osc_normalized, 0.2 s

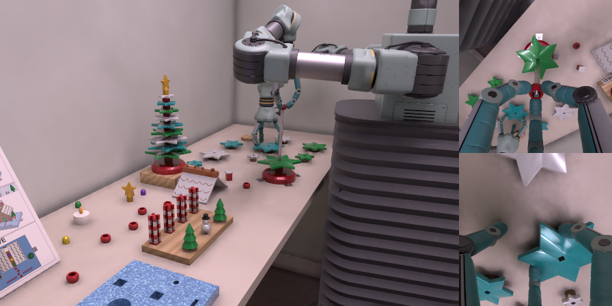R 487 -339 24, -1 4 -100, -49 87 4, 77, tips 0 -51 147, 39 21 146, -39 21 146. L 374 -21 244, -4 -1 -100, 36 93 -2, 17, tips 0 17 146, 13 -8 146, -15 -8 147. Base. Camera 198 1144 455, 27 -91 -30, -96 -29 1

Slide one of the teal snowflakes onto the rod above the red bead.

[0.000, 0.000, 0.000, 0.000, 0.000, 0.000, -0.28, 0.000, -0.054, 0.004, 0.124, 0.071, 0.012, -0.123, 0.071, 0.012, 0.000, 0.000, 0.000, 0.000, 0.000, 0.000, 0.97, 0.000, 0.000, 0.000, 0.000, 0.000, 0.000, 0.000, 0.000, 0.000, 0.000, 0.000, 0.000]
